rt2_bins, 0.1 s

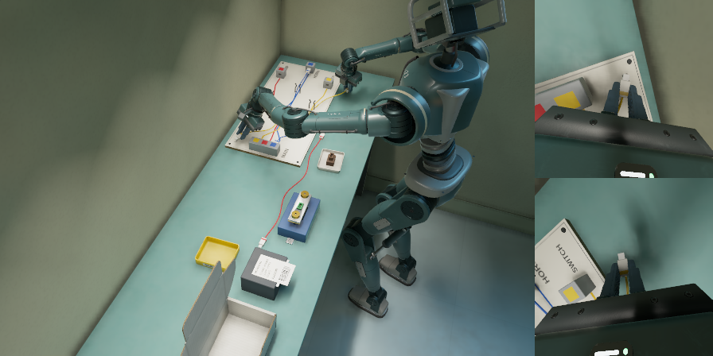R 499 -248 835, 9 -30 -95, -100 -1 -9, 15. L 638 305 842, 30 28 -91, 95 -20 25, 15. Base. Camera -396 1330 2106, 45 -52 -72, -75 -66 0

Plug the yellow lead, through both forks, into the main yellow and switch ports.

0 131 137 129 125 130 134 254 127 121 129 130 134 140 255 128 128 128
